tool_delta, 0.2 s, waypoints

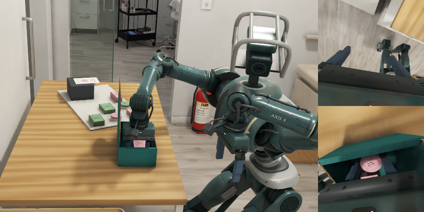R -21 761 1264, 0 100 0, -99 0 -11, 55. L 244 607 981, 0 100 0, -24 0 97, 110. Base. Camera 1639, 3 40 91, 100 -8 0

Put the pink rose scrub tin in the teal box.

R500500501500500500510 L500500500 B500500500
